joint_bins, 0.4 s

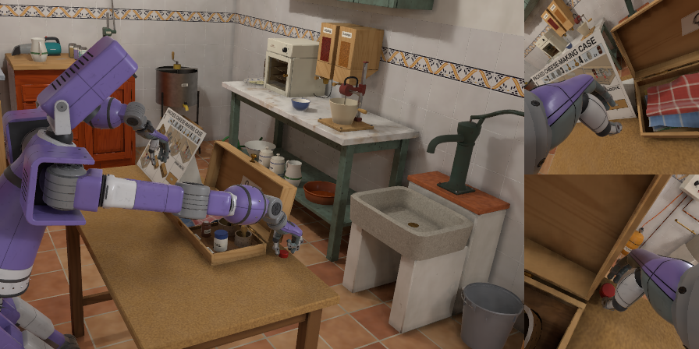R joints 108 16 -106 32 93 -35 23, 750 -162 23, 0 12 -99, 100 0 0, 39, tips 15 21 124, 23 76 125, 6 75 125, -10 40 65. L joints 120 80 -90 112 59 -72 61, 515 393 173, 0 0 -100, -92 -40 0, 36, tips 15 -21 124, 21 -72 126, 4 -72 126, -12 -73 121. Torso joints 413. Base. Camera -151 -1452 877, 49 80 -35, 86 -50 8

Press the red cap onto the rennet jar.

126 126 130 124 129 129 125 116 128 124 129 128 130 129 128 130 129 128 128 129 128 128 128 128 128 128 128 95 128 128 128 128 128 128 128 128 128 128 128 128 128 128 128 128
